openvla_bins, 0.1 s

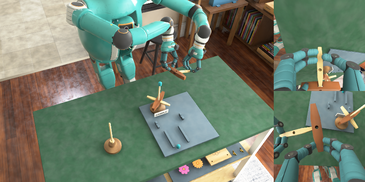R 185 -133 1369, 12 94 32, -85 27 -46, 14, tips 0 -15 144, 12 16 146, -12 16 145. L 302 -117 1425, -23 85 48, 57 52 -64, 8, tips 0 14 130, 12 -10 131, -12 -11 131. Base. Camera 1864, 0 -67 -74

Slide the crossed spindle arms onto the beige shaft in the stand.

128 128 128 128 128 128 0 128 128 128 128 128 128 128 128 128 129 124 125 133 133 123 0 128 128 128 128 128 128 128 128 128 128 128 128
